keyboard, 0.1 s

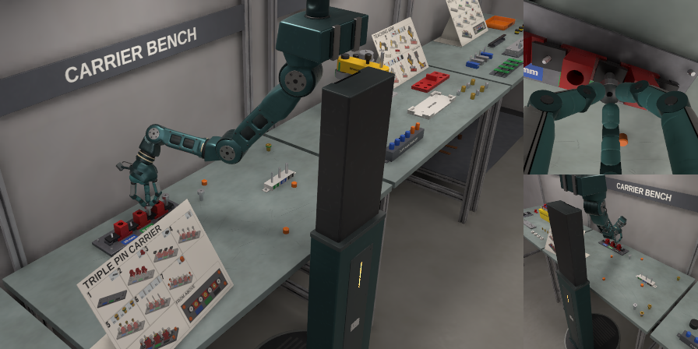R -403 1087 1622, 1 100 0, 78 -1 63, 13, tips 0 -16 153, 13 7 152, -13 8 152. Base. Camera 1174, -1 52 85, 100 1 0

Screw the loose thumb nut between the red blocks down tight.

> a1 f3 q7
